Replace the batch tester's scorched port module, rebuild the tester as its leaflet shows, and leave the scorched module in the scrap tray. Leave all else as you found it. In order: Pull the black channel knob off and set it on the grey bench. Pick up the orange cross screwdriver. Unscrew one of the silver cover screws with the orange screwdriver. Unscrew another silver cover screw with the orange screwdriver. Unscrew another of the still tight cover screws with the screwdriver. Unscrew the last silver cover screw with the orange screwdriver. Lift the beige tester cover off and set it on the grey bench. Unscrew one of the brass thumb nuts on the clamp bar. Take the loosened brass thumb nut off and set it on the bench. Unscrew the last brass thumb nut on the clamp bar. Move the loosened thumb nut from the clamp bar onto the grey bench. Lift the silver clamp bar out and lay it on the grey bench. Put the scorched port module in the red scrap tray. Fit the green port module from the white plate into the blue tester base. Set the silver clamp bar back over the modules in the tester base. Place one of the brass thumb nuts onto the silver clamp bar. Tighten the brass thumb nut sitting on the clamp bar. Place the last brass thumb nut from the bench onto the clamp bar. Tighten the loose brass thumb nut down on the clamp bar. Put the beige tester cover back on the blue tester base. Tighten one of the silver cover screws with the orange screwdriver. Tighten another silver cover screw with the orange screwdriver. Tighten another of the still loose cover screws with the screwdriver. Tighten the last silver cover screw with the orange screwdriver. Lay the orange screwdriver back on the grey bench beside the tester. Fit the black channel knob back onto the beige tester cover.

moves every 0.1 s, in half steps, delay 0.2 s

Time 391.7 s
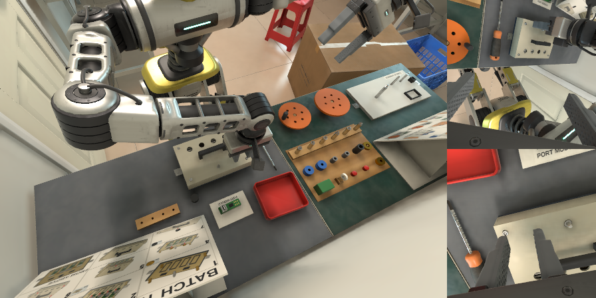C561 R523642323498600503408500461030e454569301 L568584364442577474430436469110e602577441

R574500557502502500500
R559500548
R534500526
hold
hold
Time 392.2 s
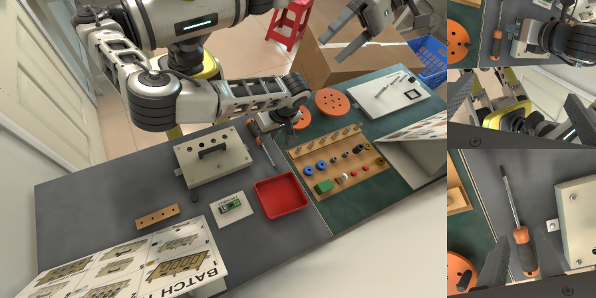C561 R542642338497600505407499462030e476572311 L568585364442577474430436469110e602577441

hold
R500526500500498500490
R500554502500496500500
R500570504
R500572502500498500500
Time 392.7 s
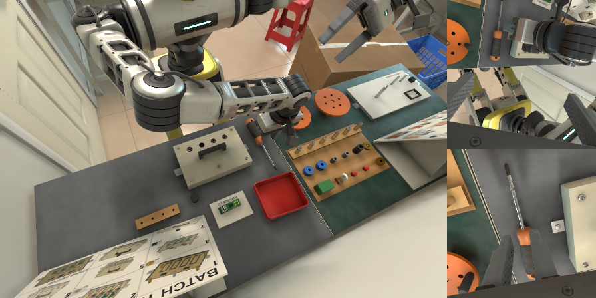C561 R542646338498600505408500461020e477574312 L568584364442577474430436469110e602577441

R500558502
R500538502
R498518500
hold
R500500500
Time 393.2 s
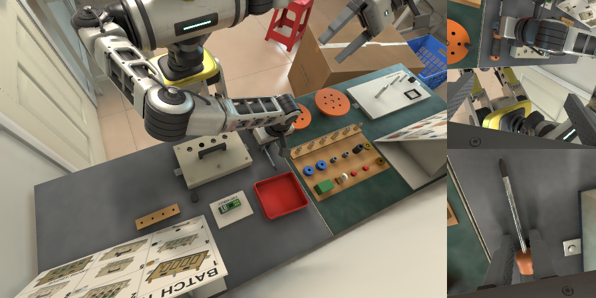C561 R542661339497600505408499460020e479583313 L568585364442577474430436469110e602577441

R500500502500500498480
hold
R500498500
hold
hold
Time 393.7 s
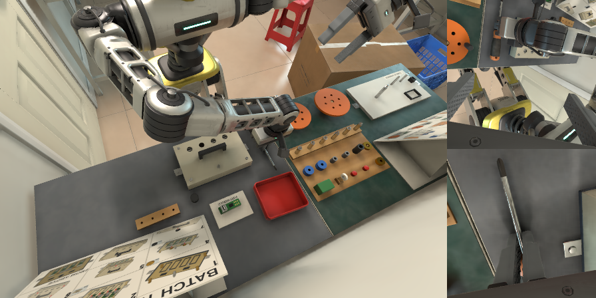C561 R542661339498600505408500460005e479583313 L568585364442577474430436469110e602577441

hold
R500472500
R498442498 L496500496502500500460
R491418491502508498500e475448486 L479500479502500500460
R481408483505520492500e454442475 L459502455500500500460
R462416467513548481500e409452452 L442504436500500500480
R447430454524574470500e362468437 L431504425
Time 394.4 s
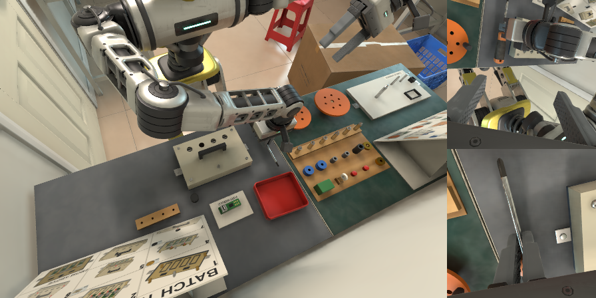C561 R542650338499600505407501462005e476576311 L567585362441577474430436469070e602576439

R437440448532584466500 L427502421
R435442446538584468500 L427502421
R435444446546582473500 L429504421
R436442444554578476500 L429504421
R434442443560572478500 L427502421
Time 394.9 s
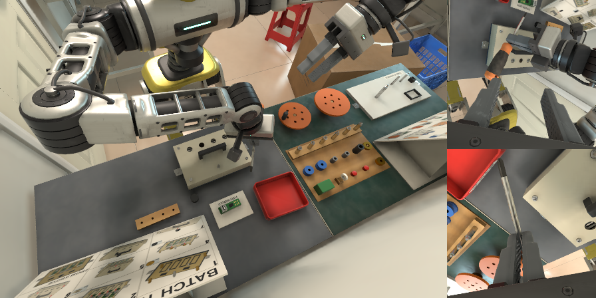C561 R528631326533593518408527528005e441569298 L549585342441577475430436469050e603572418

R435442446561566480500e362530529 L429502423
R445450454555554484500e394524533 L438502432
R458462465543538487500e426522529 L452502445
R477480480524520494500e461510517 L474500468
hold
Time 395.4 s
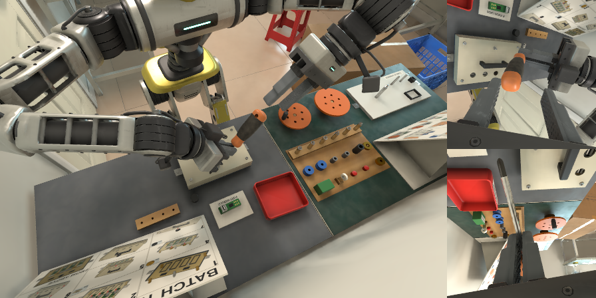C561 R510615312565570529452509587005e403577303 L529586321441577475430436469050e596567394

R502498500
R502500500500500500500
L498504500
L486518495
L475534488
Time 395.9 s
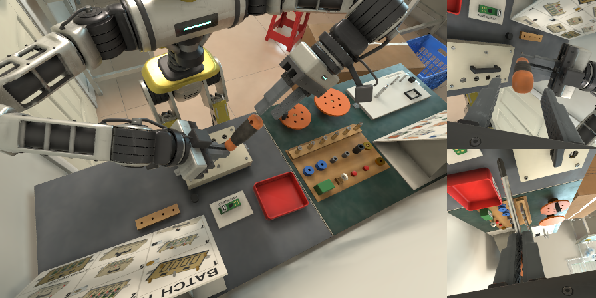C561 R508613310570564531460500592005e398578305 L526586318441577474430436469050e594567390

L465542484
L463546485e489510477
L463546487e489508479
L469540488e489510479
L480522493e493506487
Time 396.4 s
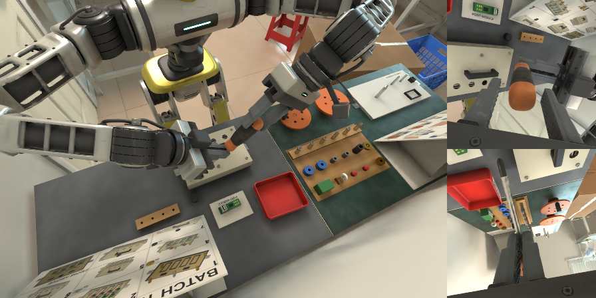C561 R508613309570564531460500592005e398578305 L519595315441577475430436469050e592569386

L494506498e498504496
hold
L500500500500502502460
L500500500500502500460
L500500500500500500460
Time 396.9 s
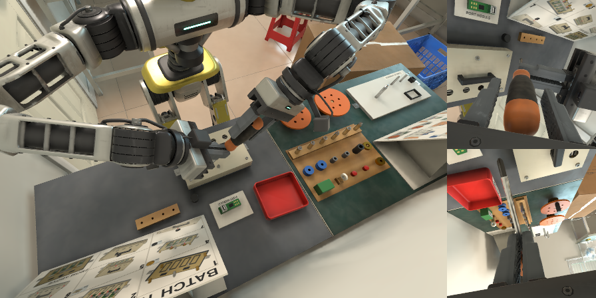C561 R508613310570564531460500592005e398578305 L515600313441577474430436469050e590571383

hold
hold
hold
R500500500500500500525
hold
hold
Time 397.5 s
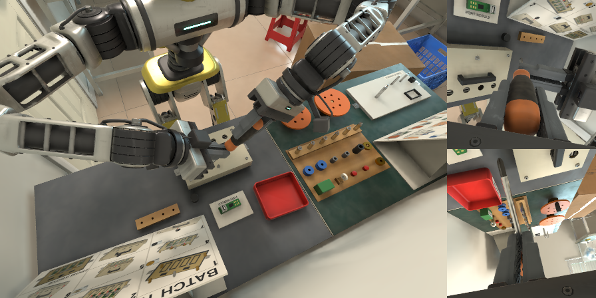C561 R508613310570564531460500592005e398578305 L515601313441577475430436469029e590571383

hold
R488490495
R471474488
R445470480498500504500
R419484479495500514500
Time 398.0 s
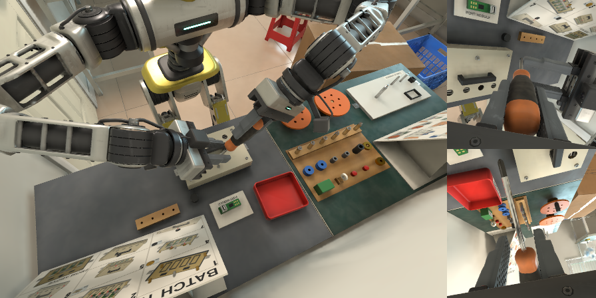C561 R506611309570564531460500591030e397578305 L515601313441577475430436469029e590571383

R403508481490500523500 L502502502491514491500
R395532485488500529500 L508508507476542474500
R393546487486500533500 L511512511465568460500e489490487
R391550487486498535500 L513512511461582453500e485484485
R391550487486498535500 L515514513461590453500e485490483
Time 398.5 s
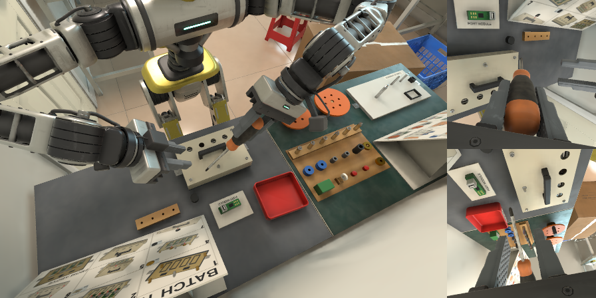C561 R482612304558578525460500592030e384578314 L516602314446581477418443493029e590571382

R391548489486500535500 L515514513465594456500e485494483
R391548489484500535500 L513514513471596458500e483494481
R389548487484500535500 L513512513475598458500e483496481
R389548487486500535500 L513512513478600462500e483492483
R391546489486500535500 L515512515484602465500
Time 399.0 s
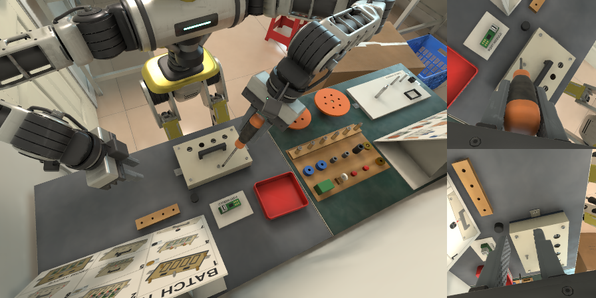C561 R453625301530594513460501592030e373582325 L519606317467594487435488575029e586569377

R398542489486500533500 L515512513488604465500
R410536490488500529500 L515512513494606468500
R436526492493500522500 L513510513498602472500e481494483
R472512496 L513510513502594476500e483490487
R494502500 L509506509503568482500e487496489
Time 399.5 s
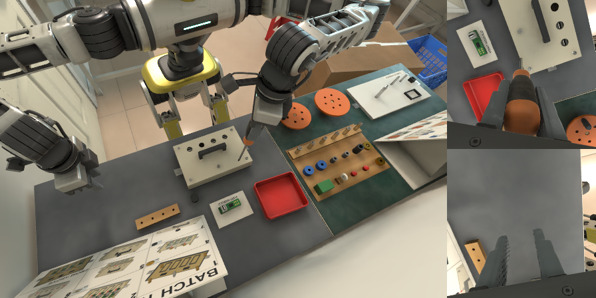C561 R426636298503600501460500592030e365585337 L523609321491599496526506596029e581568372

R500500500 L504502504503532492500
L502500500
hold
L500500500500500500500
L502502504500478500500
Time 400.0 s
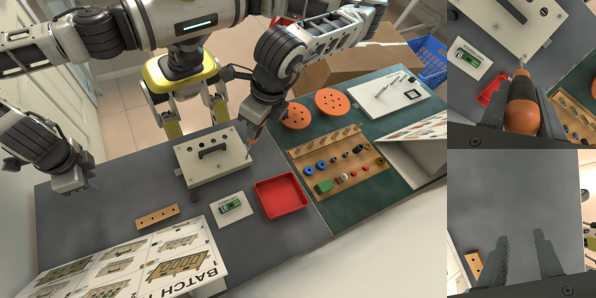C561 R424637297500600500460500592030e365586339 L525610322500600500563500578029e578567370

L505504510500436500500
L505506512500408500500e507488511
L503506508500400500500e503484508
L500510502500420500500
L500514500500460500500
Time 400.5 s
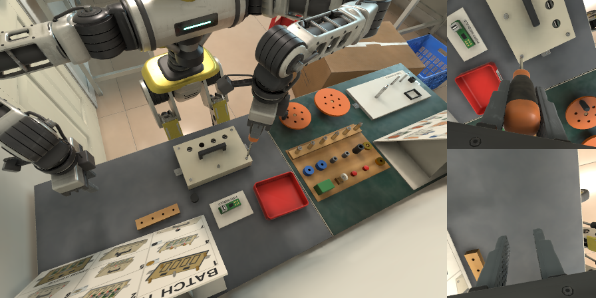C561 R424637297500600500460500592030e365585338 L526611324501600500518500598029e579566371

L500518500
L500516500
L500510500500478500500
L498508498500436500500
L498506498500404500500e496486502
